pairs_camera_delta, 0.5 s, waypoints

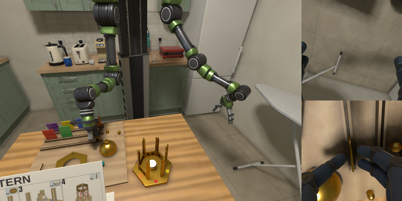R -300 190 755, -3 79 61, -21 -61 77, 16, tips 0 -17 146, 12 16 147, -12 16 147. L 514 107 1031, -1 84 54, -45 -49 75, 126, tips 0 75 145, 12 -74 147, -12 -74 147. Base. Camera 1484, 1 -84 -54

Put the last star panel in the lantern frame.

R: position x=+0 y=+4 z=+3 rotation rx=-0.1 ry=+0.0 rz=+0.0 grip=-11 thumb thumb_x=+0 thumb_y=+6 thumb_z=+0 index index_x=+0 index_y=-5 index_z=+0 middle middle_x=+0 middle_y=-4 middle_z=+0 | L: position x=+0 y=+0 z=+0 rotation rx=+0.0 ry=+0.0 rz=+0.0 | base forward=+0 left=+0 turn_left=+0.0
